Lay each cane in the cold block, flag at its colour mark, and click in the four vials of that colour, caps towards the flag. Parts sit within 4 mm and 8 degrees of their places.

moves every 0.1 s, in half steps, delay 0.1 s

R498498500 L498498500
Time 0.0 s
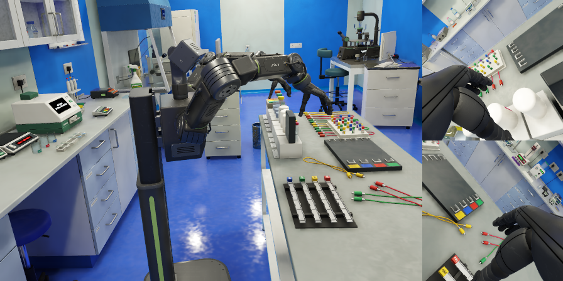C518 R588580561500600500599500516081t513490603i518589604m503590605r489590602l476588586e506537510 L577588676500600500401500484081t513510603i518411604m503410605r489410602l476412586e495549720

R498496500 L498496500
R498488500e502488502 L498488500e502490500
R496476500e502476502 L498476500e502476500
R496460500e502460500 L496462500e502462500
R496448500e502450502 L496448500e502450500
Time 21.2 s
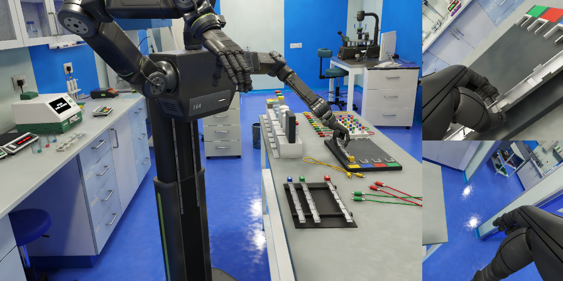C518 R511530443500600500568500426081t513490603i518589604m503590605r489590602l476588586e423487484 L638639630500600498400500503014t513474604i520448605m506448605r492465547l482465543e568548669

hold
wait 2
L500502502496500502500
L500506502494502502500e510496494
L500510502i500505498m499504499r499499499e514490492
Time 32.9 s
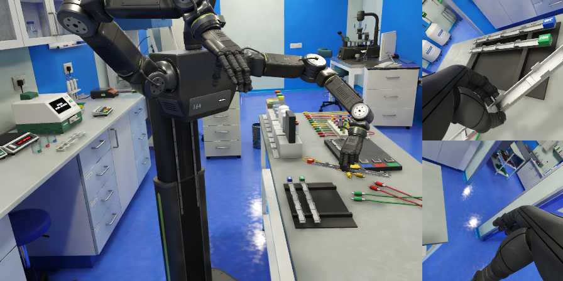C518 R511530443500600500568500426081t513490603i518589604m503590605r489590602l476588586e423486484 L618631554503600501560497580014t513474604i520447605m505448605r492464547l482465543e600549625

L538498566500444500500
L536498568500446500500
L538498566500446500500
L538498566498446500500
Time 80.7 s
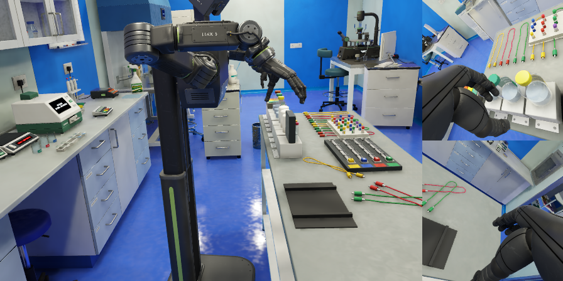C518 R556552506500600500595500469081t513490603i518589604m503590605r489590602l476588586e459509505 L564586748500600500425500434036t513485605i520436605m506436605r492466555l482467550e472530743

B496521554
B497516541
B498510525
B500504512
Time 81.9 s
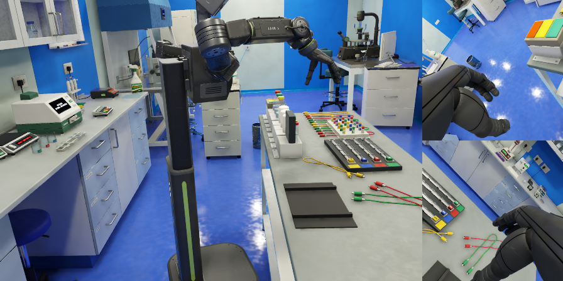C518 R598552568500600500600500508081t513490603i518589604m503590605r489590602l476588586e508509529 L511586794500600500456500410036t513485605i520436605m506436605r492466555l482467550e427530753

B505523558
B504518546
B503511530
B502505515
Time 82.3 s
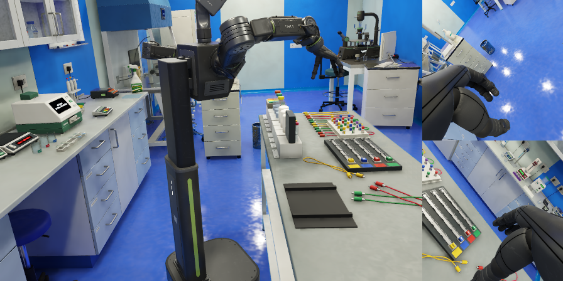C518 R606552592500600500598500522081t513490603i518589604m503590605r489590602l476588586e523509541 L489586804500600500469500405036t513485605i520436605m506436605r492466555l482467550e412530753

B502504511
B505507522
B510512539
B514517554
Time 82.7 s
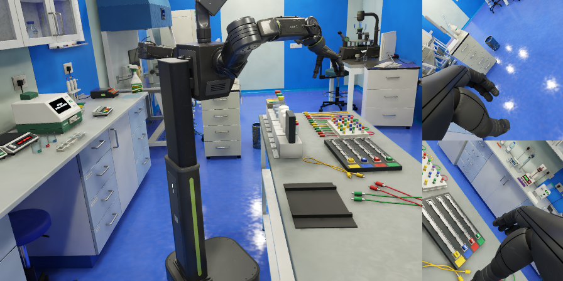C518 R611553601500600501596499528081t513490603i518589604m503590605r489590602l476588586e531509548 L480585805500600501475501403036t513485605i520436605m506436605r492466555l482467550e407530752

B516521565
B517523572
B517523573
B517522570
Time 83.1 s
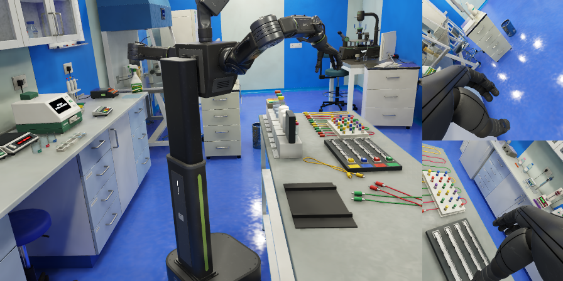C518 R620553642500600500589500546081t513490603i518589604m503590605r489590602l476588586e553509571 L452586816500600500495500400036t513485605i520436605m506436605r492466555l482467550e391530746

B515520562
B512516551
B508511536
B505506520
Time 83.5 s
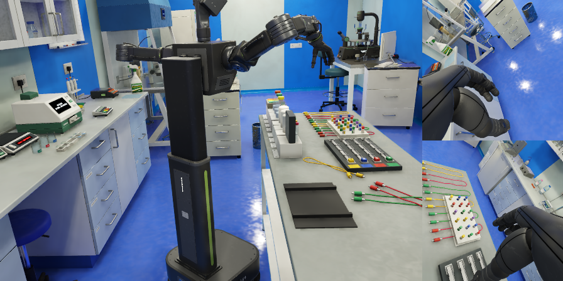C518 R622552672500600500580500559081t513490603i518589604m503590605r489590602l476588586e566509591 L429586818500600500510500401036t513485605i520436605m506436605r492466555l482467550e379530740

hold
hold
hold
hold
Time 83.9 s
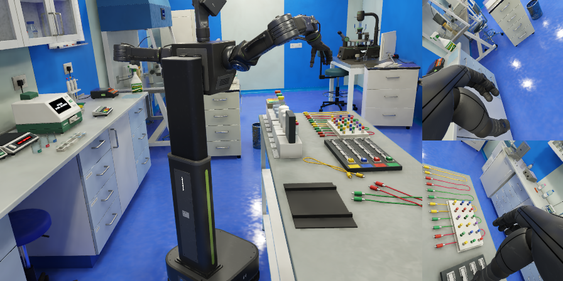C518 R622552673500600500580500560081t513490603i518589604m503590605r489590602l476588586e567509593 L428586817500600500511500401036t513485605i520436605m506436605r492466555l482467550e379530740

hold
hold
R498504502 L500506502
R500520498e500518500 L500518498e500518500
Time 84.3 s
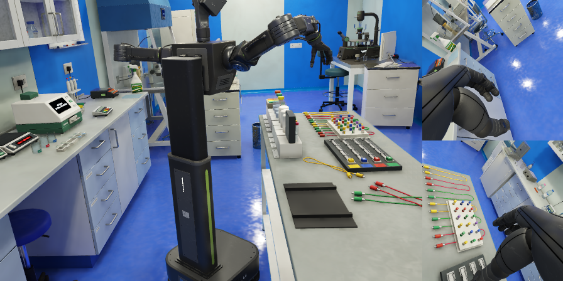C518 R622553673500600500580500560081t513490603i518589604m503590605r489590602l476588586e567509593 L428586818500600500511500401036t513485605i520436605m506436605r492466555l482467550e379530740

R500538498e500536500 L500538498e500536500
R500556498e500552500 L500556498e500552500
R500564500e500558500 L500564500e500558500
R500564500e500560500 L500562500e500560500
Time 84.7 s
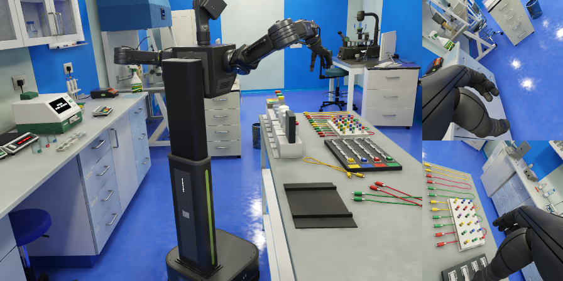C518 R622558673500600500580500560081t513490603i518589604m503590605r489590602l476588586e567513593 L428592817500600500511500401036t513485605i520436605m506436605r492466555l482467550e379534740

R500552500e500560500 L500552500e500560498
hold
hold
R500504498
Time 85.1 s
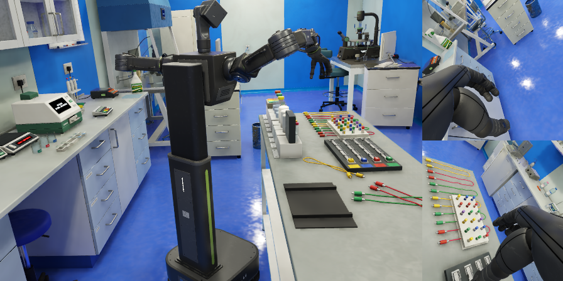C518 R622566673500600500580500560081t513490603i518589604m503590605r489590602l476588586e567523593 L428599818500600500511500401036t513485605i520436605m506436605r492466555l482467550e379544740

hold
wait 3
Ri499500500m500494500r500499500
Ri498500500m500472495r500483501l501493503
Ri496500500m501453477r501456489l503469505
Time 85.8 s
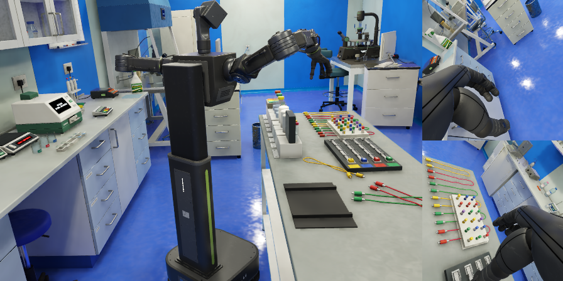C518 R622566673500600500580500560081t513490603i517589604m503586605r489589602l476588586e567523593 L428600817500600500511500401036t513485605i520436605m506436605r492466555l482467550e379544740

Ri496500500m502457464r502447464l506449488
Rm502476467r502464455l505454464
Rm501493481r501487469l505478461
Rm500498493l501497476
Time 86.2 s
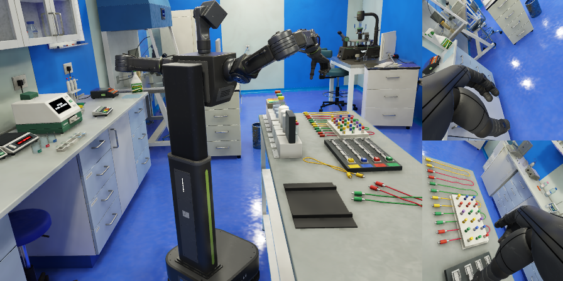C518 R622566673500600500580500560061t513490603i513588604m505537569r491533564l483532565e567523593 L428600817500600500511500401036t513485605i520436605m506436605r492466555l482467550e379544740

Rm500500495r500500498l500500494
R502504502t500502501i500497501r500501496l500500497
R518528508498500500500t500508501i500492501l500500498
R536556516496502498500t500511501i500488501
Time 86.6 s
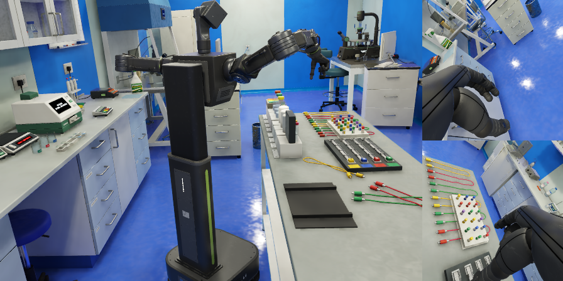C518 R622566673500600500580500560058t513490604i513586605m505537563r491534557l482532551e567523593 L428600817500600500511500401036t513485605i520436605m506436605r492466555l482467550e379544740

R556584526488504492500t500512501i500490500 L500500500
R566600532480506486500
R572610536474506482500i500493499
R574614538470508480500t500503498i500490499
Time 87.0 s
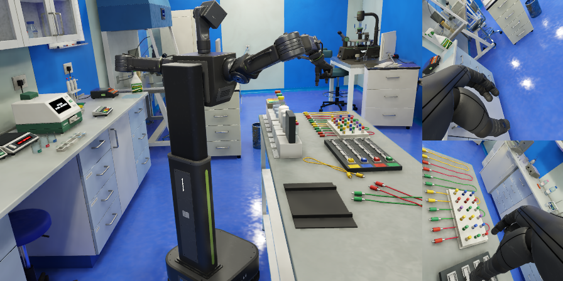C518 R629576676503600495581501559039t513503606i513574606m505537562r491534556l482533550e575526597 L428600817500600500511500401036t513485605i520436605m506436605r492466555l482467550e379544740

R572616538468508478500t500507499i500496500
R574616538468510478500t500510500i500496500
R574616536468510476500t500504500i500494500
R574616536468512476500t501518497i502477495m500500498r500500498l500500499
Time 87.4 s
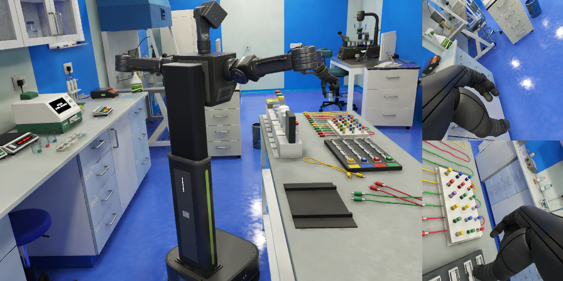C518 R641593681512597479583502556030t513510605i513567605m505537562r491534556l482533550e591541606 L428600818500600500511500401036t513485605i520436605m506436605r492466555l482467550e379544740

R572616536468512478500t500502500i500499500m500499500r500500499l500500501e540670586
R570616538468510478500t499500500l500500501e532638596
R568616538468508478500m500500501r500500501l500500501e524612600
R564616538470506478500e516596598
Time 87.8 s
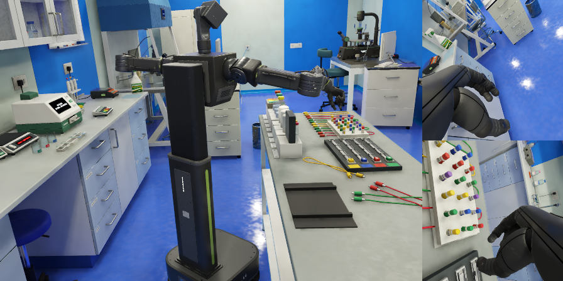C518 R653611686520591463586502551018t513517604i513559605m505536562r491534555l482533550e599567619 L428600818500600500511500401036t513485605i520436605m506436605r492466555l482467550e379544740

R548608528476504484500t500499500e506576580
R532596518
R516566508
R506538502498500496500
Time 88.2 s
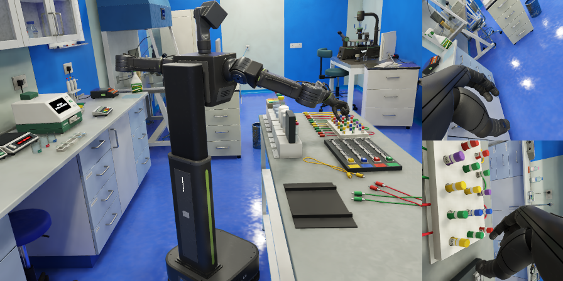C518 R661628690526583450588501548023t512515604i513563605m505537562r491534556l482533550e601580632 L428600818500600500511500401036t513485605i520436605m506436605r492466555l482467550e379544740

hold
hold
hold
hold
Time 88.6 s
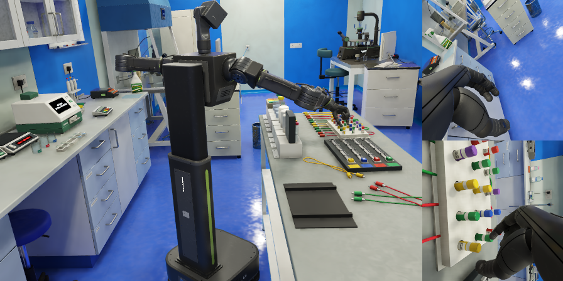C518 R662633691527582449588500548023t512514604i513563605m505537562r491534556l482533550e600583634 L428600818500600500511500401036t513485605i520436605m506436605r492466555l482467550e379544740

hold
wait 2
R498496496
hold
hold
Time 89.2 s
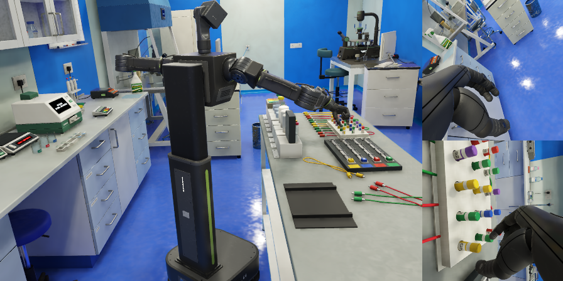C518 R662633691527582449588500548023t512514604i513563605m505537562r491534556l482533550e600583633 L428600818500600500511500401036t513485605i520436605m506436605r492466555l482467550e379544740

hold
hold
R498514498t500506500i499495500
R498526500t500512500i500489500
R498534500t500512500i500488500
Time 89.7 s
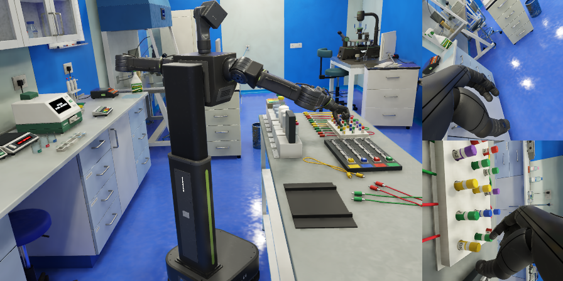C518 R662633691527582449588500548022t512515604i513563605m505537562r491534556l482533550e600583633 L428600818500600500511500401036t513485605i520436605m506436605r492466555l482467550e379544740

R498530500t500511500
R498522498t500503499i500495499m500500499r500500499l500500499
Rt500499500i500497500m501500500r501500500
Rt501502499i500496499
